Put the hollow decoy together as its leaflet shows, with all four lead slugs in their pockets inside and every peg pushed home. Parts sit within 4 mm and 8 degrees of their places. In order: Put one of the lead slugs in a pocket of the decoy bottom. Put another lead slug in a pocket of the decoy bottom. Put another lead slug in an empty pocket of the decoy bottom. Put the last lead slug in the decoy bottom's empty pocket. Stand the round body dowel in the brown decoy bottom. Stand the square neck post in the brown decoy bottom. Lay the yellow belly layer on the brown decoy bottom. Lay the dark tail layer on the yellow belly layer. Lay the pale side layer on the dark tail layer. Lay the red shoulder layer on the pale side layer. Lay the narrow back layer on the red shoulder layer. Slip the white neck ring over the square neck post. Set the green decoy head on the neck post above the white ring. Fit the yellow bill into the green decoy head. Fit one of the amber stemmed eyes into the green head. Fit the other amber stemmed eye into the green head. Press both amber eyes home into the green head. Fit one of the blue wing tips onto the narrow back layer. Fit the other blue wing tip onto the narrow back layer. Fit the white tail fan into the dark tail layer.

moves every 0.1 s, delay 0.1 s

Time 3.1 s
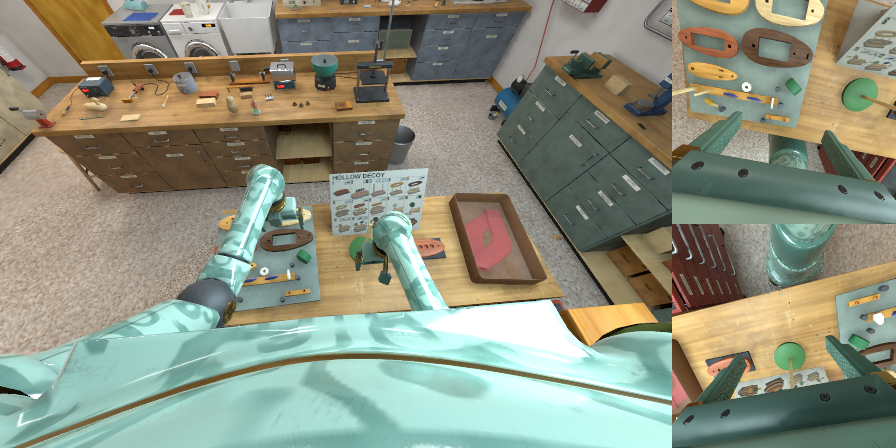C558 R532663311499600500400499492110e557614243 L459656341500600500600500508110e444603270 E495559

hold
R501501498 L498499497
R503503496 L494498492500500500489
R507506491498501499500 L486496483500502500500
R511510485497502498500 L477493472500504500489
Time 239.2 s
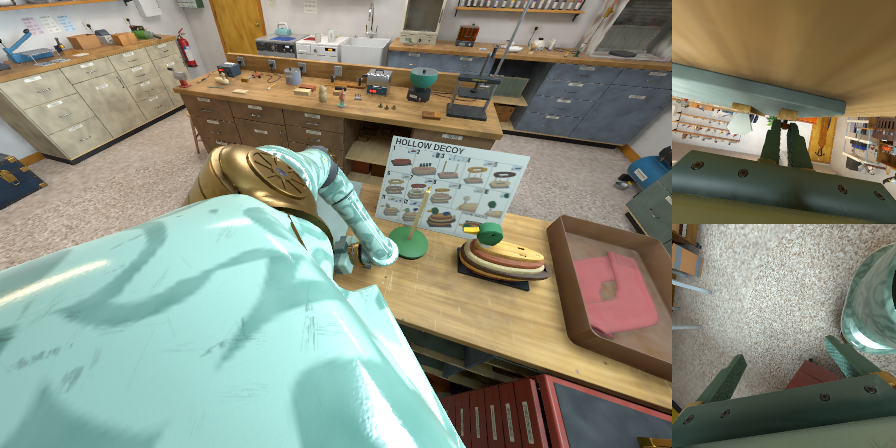C548 R526690148474589463476531592110e480602156 L485652350413543525472499404011e490573356 E569548

L502483498500499499500
L511476493499496496500
L523472486498491492500
L538477476498484485500
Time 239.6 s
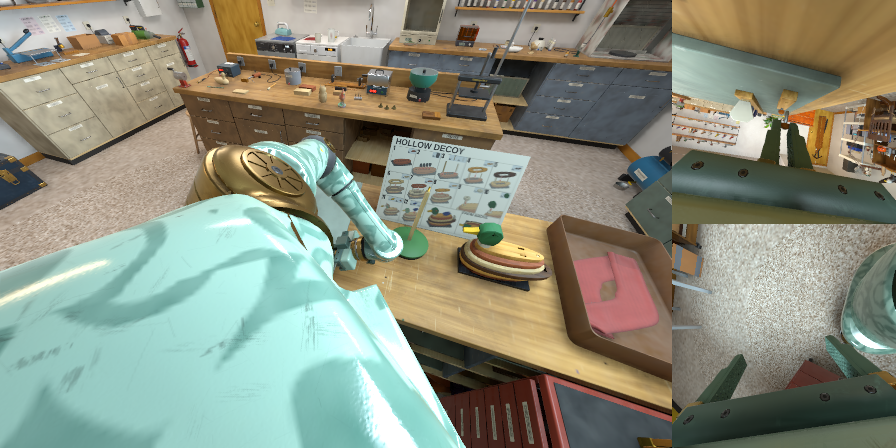C548 R526690148475589463476531592110e480602156 L489645348415548521476499403011e489569359 E569548

L551485469498478479500
L559489467499475476500
L562490469500474475500
L564490473503475474500
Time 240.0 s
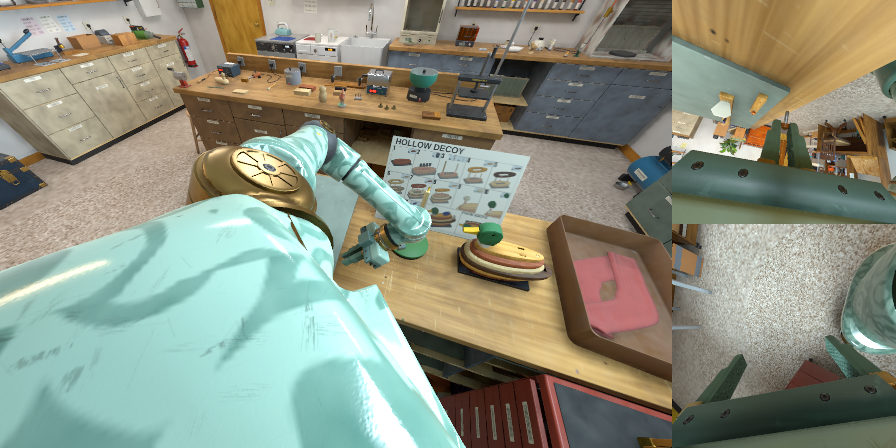C548 R526690148474589463476531592110e480602156 L510638335431572495507500400011e490562361 E569548

L566489477505475475500e503498500
L568489481508475475500
L568489486510475476500
L568488492512475477500
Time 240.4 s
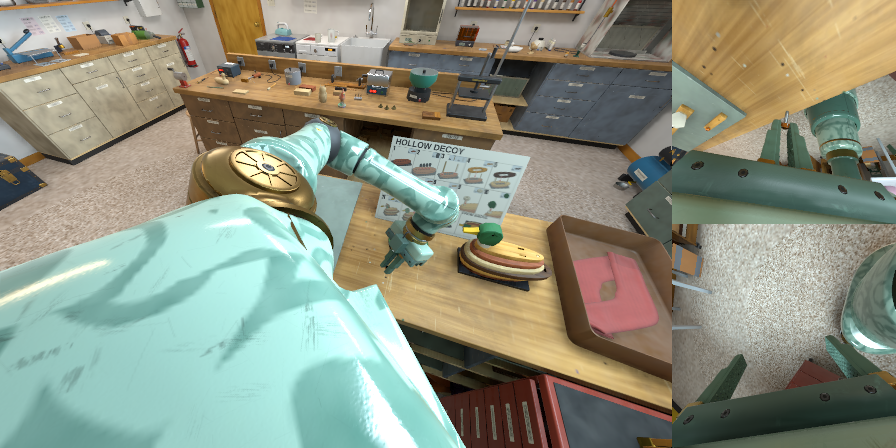C548 R526690148474589463476531592110e480602156 L538633326465592484542500409011e493560361 E569548

L568487496514475479500
L567486501515476480500
L565487505517477482500
L564486509518476484500
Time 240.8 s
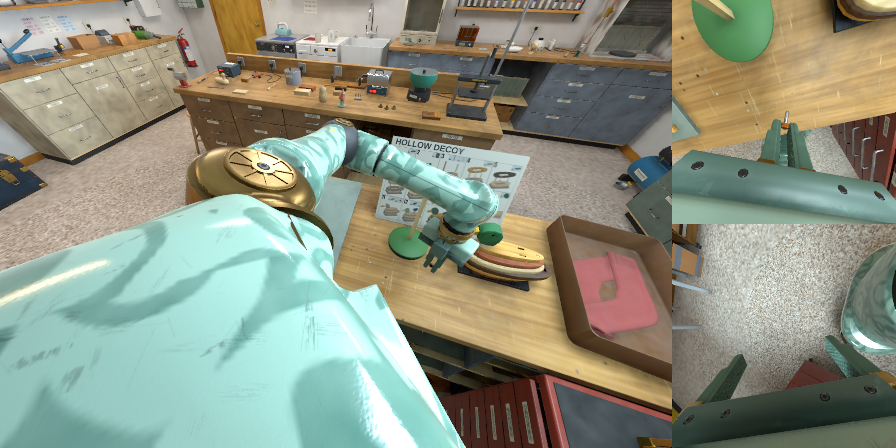C548 R526690148474589463476531592110e480602156 L566628325497600498571500430011e502560359 E569548

L562486513519476485500
L560486516521477487500
L556487517520479489500
L545491515515485493500
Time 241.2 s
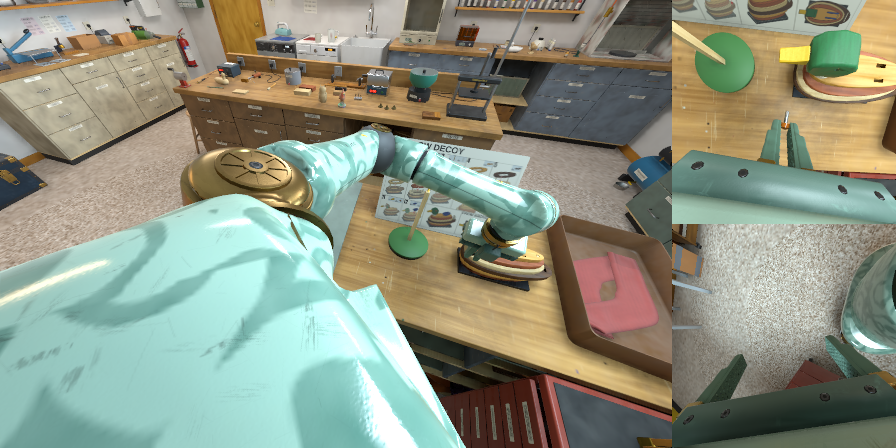C548 R526690148475589463476531592110e480602156 L589623330511597523589501455011e520560351 E569548

L533495512510491496500
L521498509
L512501507502499499500
L506502505
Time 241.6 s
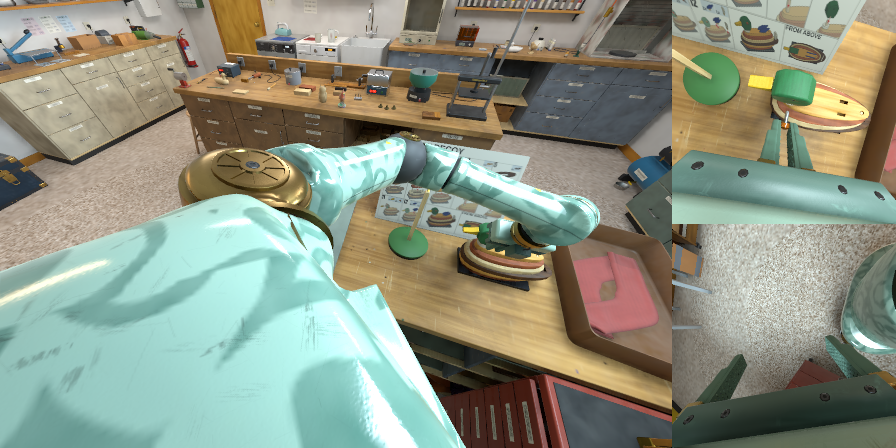C548 R526690148474589463476531592110e480602156 L604620336513591540595500469011e531559343 E569548

L503501502
hold
L500500500
hold
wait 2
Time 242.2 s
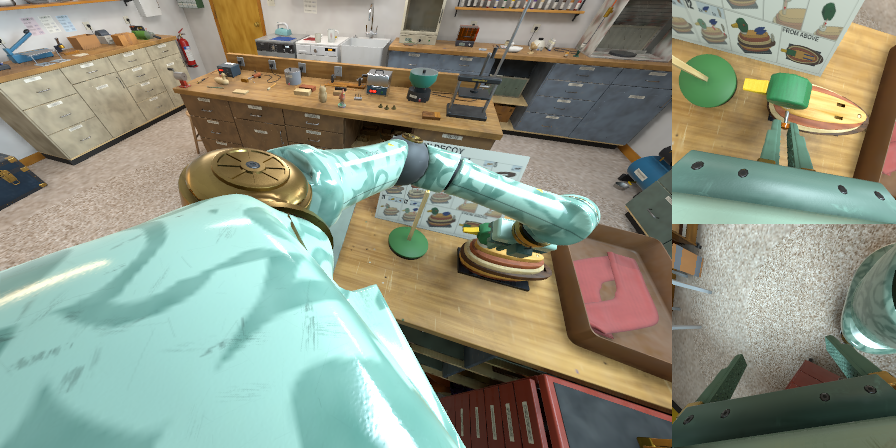C548 R526690148474589463476531592110e480602156 L606621336513591540595500469011e532560342 E569548

hold
hold
L499500500
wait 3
L500499502503501499500
L500498504505503498500
L499498504504503499500
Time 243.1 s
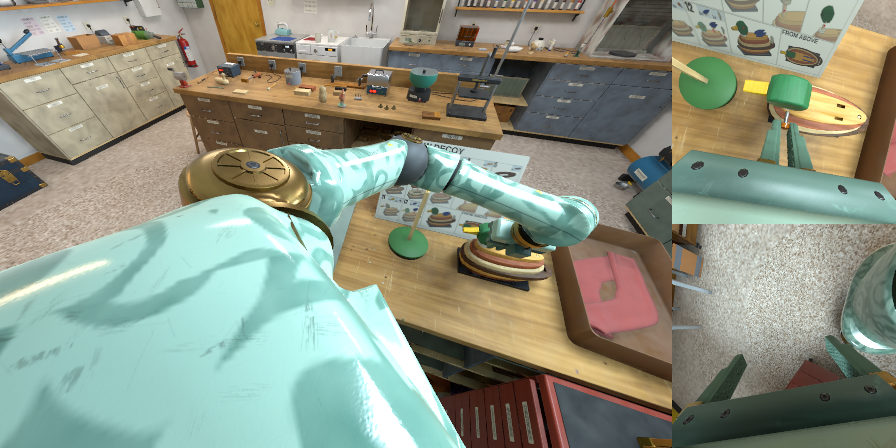C548 R526690148474589463476531592110e480602156 L606621337514590542595500468011e532560342 E569548

L500499503503502499500
L500499503
hold
L500499501
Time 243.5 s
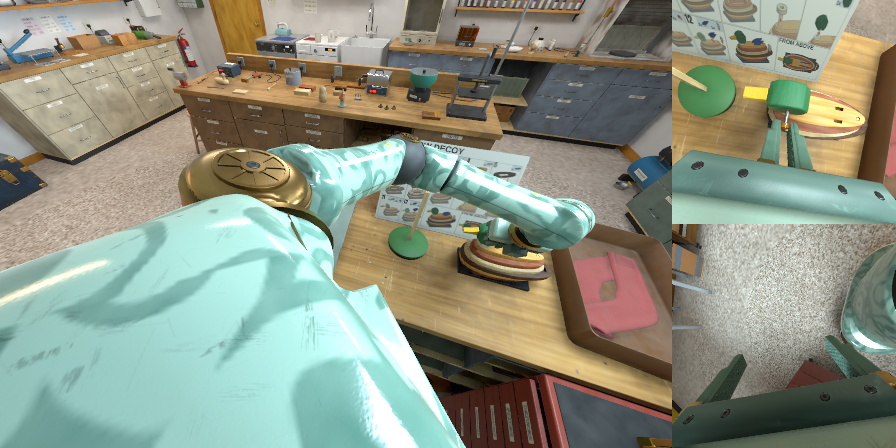C548 R526690148474589463476531592110e480602156 L605620338516588545594500466011e531560343 E569548

hold
L501499500
L501500500
hold
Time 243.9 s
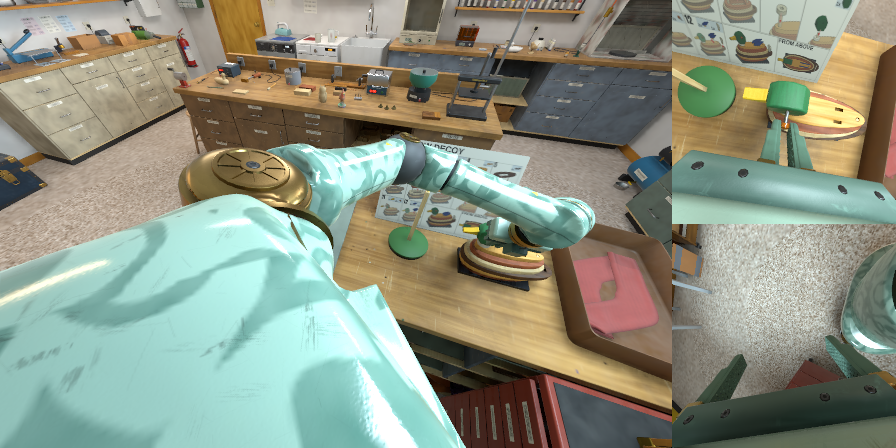C548 R526690148474589463476531592110e480602156 L606620339516588545594500466011e531560343 E569548

L499501501
L499500501
L499499501
L500499502
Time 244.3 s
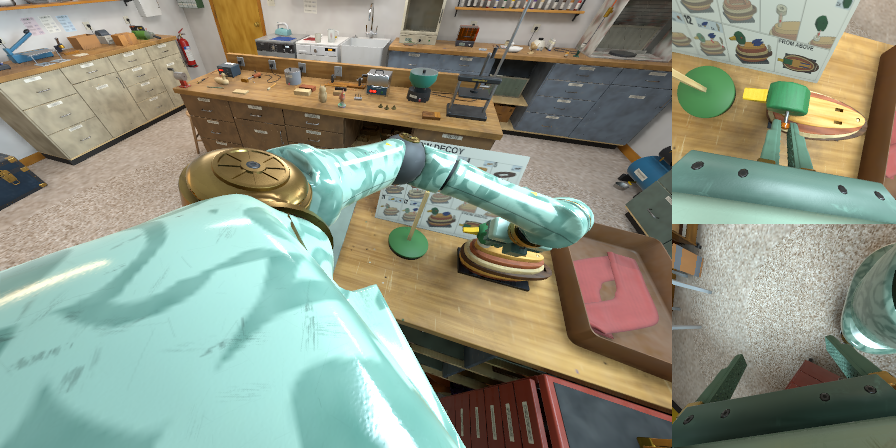C548 R526690148474589463476531592110e480602156 L606620339516588545594500466011e531560343 E569548

L501499502
hold
hold
L500500500
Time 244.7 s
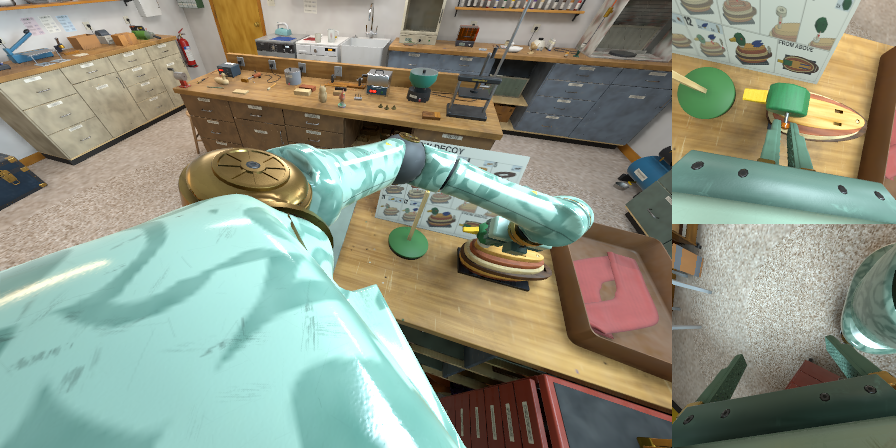C548 R526690148474589463476531592110e480602156 L606620340516588545594500466011e531560343 E569548

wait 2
L501500503501501500500
L502500506503501500500
L502500506503501500500
L501499504
